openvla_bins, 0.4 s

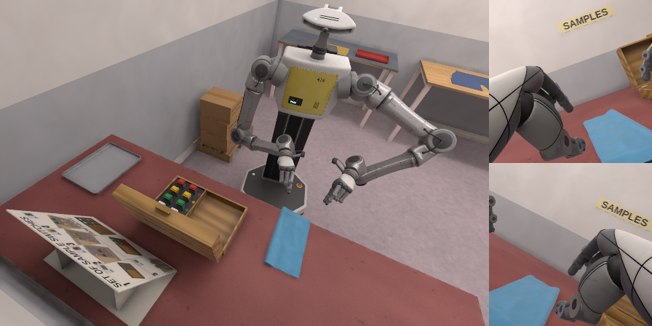R 187 113 943, -6 100 -1, -10 -2 -99, 27, tips 14 20 134, 16 81 135, 7 47 80, -11 43 71. L 344 157 922, -63 77 12, 18 0 98, 27, tips 14 -21 134, 17 -81 135, 7 -47 80, -11 -44 71. Base. Camera 847, 10 -69 -71

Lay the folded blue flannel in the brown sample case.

150 153 184 61 122 137 67 128 128 128 128 128 128 128 128 128 128 128 128 110 148 185 58 111 144 66 128 128 128 128 128 128 128 128 128 128 128 128 128 128 128
